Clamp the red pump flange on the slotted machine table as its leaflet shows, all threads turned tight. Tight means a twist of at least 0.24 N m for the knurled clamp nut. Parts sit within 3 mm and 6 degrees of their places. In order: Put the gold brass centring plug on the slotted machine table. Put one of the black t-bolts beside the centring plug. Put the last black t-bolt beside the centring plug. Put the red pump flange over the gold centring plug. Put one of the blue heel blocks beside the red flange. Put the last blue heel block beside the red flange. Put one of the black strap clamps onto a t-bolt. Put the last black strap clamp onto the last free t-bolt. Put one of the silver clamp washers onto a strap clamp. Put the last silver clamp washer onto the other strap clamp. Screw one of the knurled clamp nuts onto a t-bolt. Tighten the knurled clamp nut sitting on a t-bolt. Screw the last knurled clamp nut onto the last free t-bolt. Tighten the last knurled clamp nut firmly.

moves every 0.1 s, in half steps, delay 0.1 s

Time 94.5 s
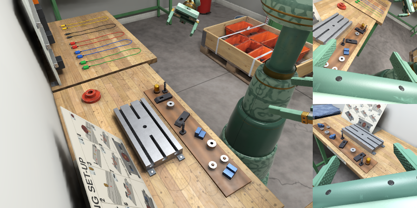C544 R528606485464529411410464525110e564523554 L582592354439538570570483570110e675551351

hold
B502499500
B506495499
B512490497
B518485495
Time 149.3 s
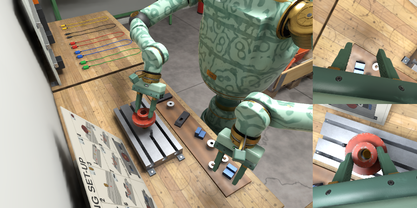C544 R489644387477588459413500549047e483595480 L549644326479595478426499567050e631581321

R501504503
R501514503
R501518503
R502514501
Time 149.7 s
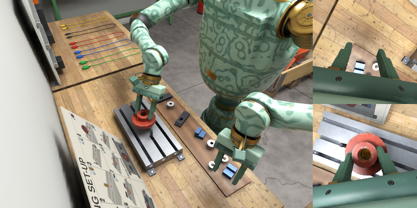C544 R489647387477588459413500549047e484596480 L549644326479595478426499567050e631581321

R503506502
R503502502
R502500501
R502500501
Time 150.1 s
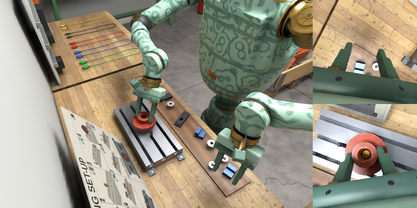C544 R489650387477588459413500549047e485598480 L549644326479595478426499567050e631581321

R502498501
R502498501
R501500503
R502500504
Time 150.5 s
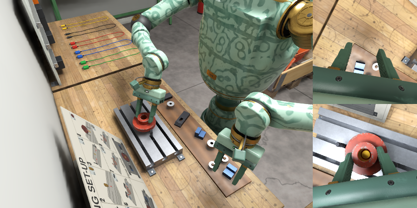C544 R489651387477588459413500549047e485599480 L549644326479595478426499567050e631581321

R501500503
R502498501
R502500501
R502504501
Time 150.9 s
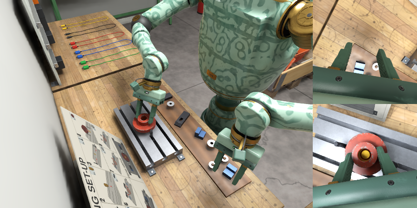C544 R489652387477588459413500549047e485600480 L549644326479595478426499567050e631581321

R502508501
R503508502
R503508502
R501506503
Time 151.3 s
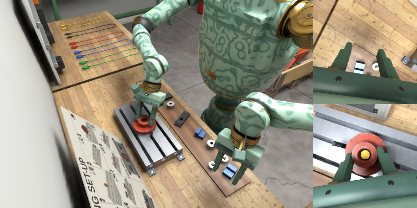C544 R489655387477588459413500549047e486601480 L549644326479595478426499567050e631581321

hold
hold
hold
R502502501502500501512
hold
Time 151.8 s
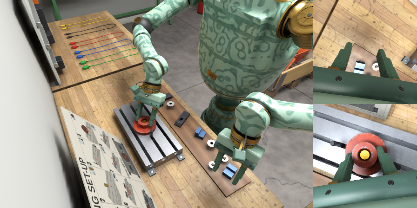C544 R489656387477588459413500549047e486601481 L549644326479595478426499567050e631581321

hold
hold
R499490502
R499472502
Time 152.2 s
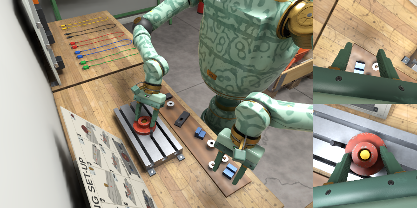C544 R489656387477588459413500549059e486601480 L549644326479595478426499567050e631581321

R512454500
R537442497501500498500
R565446493504500498497
R590466492505500496500
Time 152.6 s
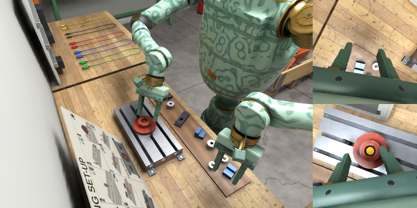C544 R493646387477589459413500549059e485598479 L549644326479595478426499567050e631581321

R607484491505502496500
R614492491507502497500
R614498491507500497500
R614504491507500497500
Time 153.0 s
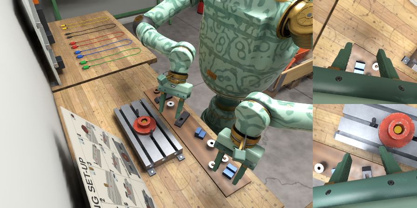C544 R515643385479591463413500550056e488595469 L549644326479595478426499567050e631581321

R611510491507502497497
R610514490505502496500
R594528492505500496500e551522452
R561550496e544536475
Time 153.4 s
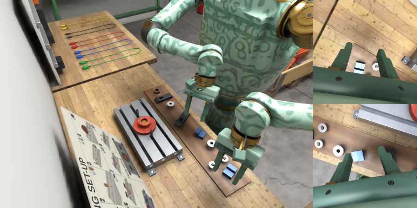C544 R538646383481592467414500550053e497596455 L549644326479595478426499567050e631581321

R531560500e531540496
R511552502
R503534502
hold
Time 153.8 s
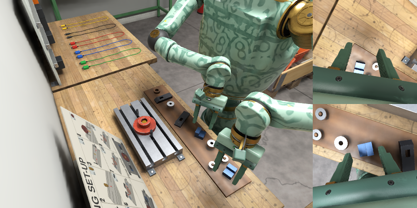C544 R544657383481593468414500550053e504604452 L549644326479595478426499567050e631581321

R500504500
hold
hold
R498510499
R498522496
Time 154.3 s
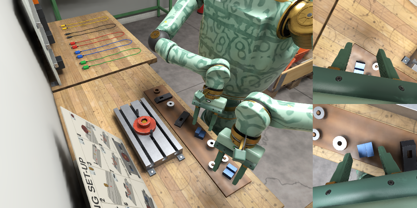C544 R544658383481593468413500550053e504604453 L549644326479595478426499567050e631581321

R496534495
R496538495500500500497
R498534496
R499524497
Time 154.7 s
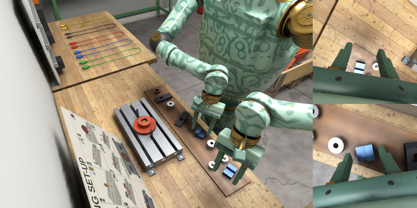C544 R543664382481593468413500550050e506607453 L549644326479595478426499567050e631581321

R500512500
hold
hold
R500498500500500500460
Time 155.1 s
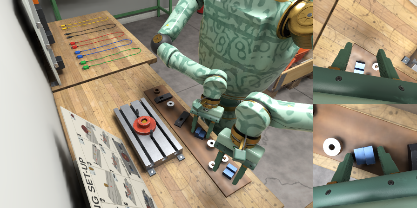C544 R543668381481593468413500550050e507608454 L549644326479595478426499567050e631581321

R500498500500500500460
R500498500500500500465
hold
R502496501
R502482501
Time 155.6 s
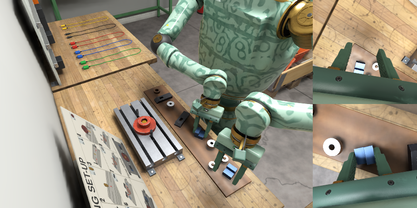C544 R543668381481593468413500550035e507608454 L549644326479595478426499567050e631581321

R502464501
R500444500
R500430500
R496420502500502500500
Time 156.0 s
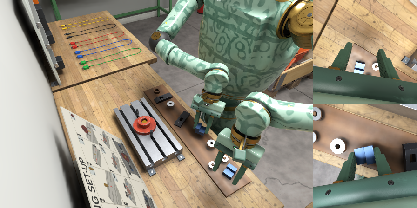C544 R543659381481593468413500550035e505605453 L549644326479595478426499567050e631581321

R489422507500504500500
R461436518500510500500
R432456531500516500500
R409472540500520500500e447484554
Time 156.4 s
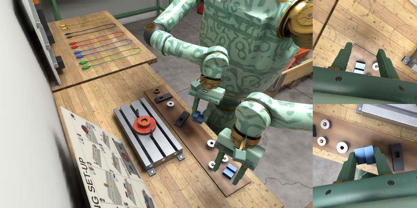C544 R538645384480593469416500554035e500597452 L549644325479595478426499567050e631580321

R402484545500520500500
R398490547502522501500
R399492548502524501500
R401496547500524500500
